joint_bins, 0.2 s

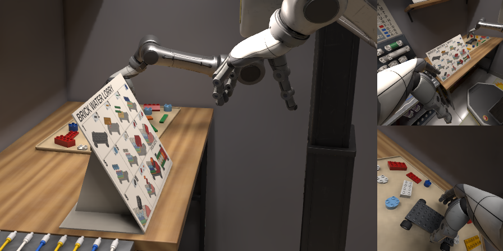R joints 9 21 -16 100 15 -66 14, 613 -279 76, 0 0 -100, 99 15 0, 89, tips 10 -1 134, 25 104 136, 6 105 135, -11 104 131. L joints -56 20 83 135 117 -103 -27, 30 501 345, -7 -33 -94, -98 19 0, 104, tips 9 10 133, 25 -112 135, 6 -113 135, -11 -113 131. Torso joints 873. Base. Camera -87 1430 578, 24 -92 -30, -97 -26 2

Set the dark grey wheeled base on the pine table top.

127 125 126 115 125 142 126 208 128 132 128 128 126 128 128 127 128 128 128 128 128 128 128 128 128 128 128 255 128 128 128 128 128 128 128 128 128 128 128 128 128 128 128 128
